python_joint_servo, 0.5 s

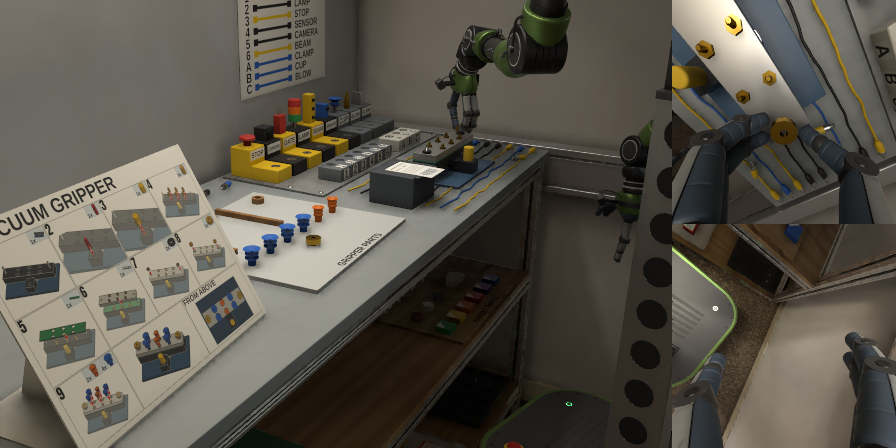R joints 14 -34 74 14 -48 16, 147 -236 720, 44 -24 -87, 64 -60 49, 126, tips 0 -75 146, 12 74 147, -12 74 147. L joints -37 15 76 -11 -52 -164, 529 -95 959, 1 0 -100, 91 -41 0, 32, tips 0 25 146, 12 -24 147, -12 -24 147. Torso joints 823. Base. Camera -655 1587 1440, 65 -67 -35, -71 -70 1
right.servo_j([0.239, -0.595, 1.299, 0.237, -0.838, 0.271])
right.gripper.move(0.126)
right.move_thumb(0.000, -0.075, 0.146)
right.move_index(0.012, 0.074, 0.147)
right.move_middle(-0.012, 0.074, 0.147)
left.servo_j([-0.645, 0.267, 1.324, -0.189, -0.910, -2.855])
left.gripper.move(0.032)
left.move_thumb(0.000, 0.025, 0.146)
left.move_index(0.012, -0.024, 0.147)
left.move_middle(-0.012, -0.024, 0.147)
torso.move(0.823)
base.move(0.000, 0.000, 0.000)

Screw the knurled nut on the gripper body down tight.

right.servo_j([0.241, -0.595, 1.299, 0.237, -0.839, 0.269])
left.servo_j([-0.734, 0.381, 1.159, -0.663, -1.291, -1.863])
left.move_index(0.012, -0.024, 0.146)
